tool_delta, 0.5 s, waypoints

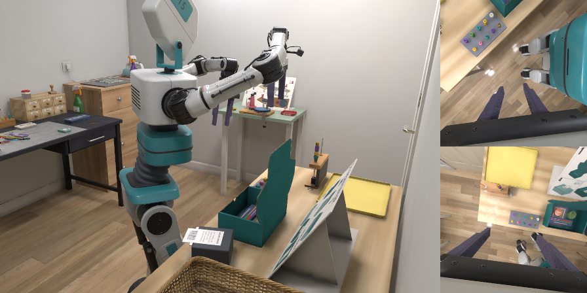R 236 301 1494, 2 100 4, -44 5 -90, 128. L 12 433 1607, -12 99 -7, -88 -14 -45, 53. Base. Camera 691, 1 32 95, 100 -2 0

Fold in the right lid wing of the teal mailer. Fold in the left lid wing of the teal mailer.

R500500500500500500500 L500500500502500501500 B408500500
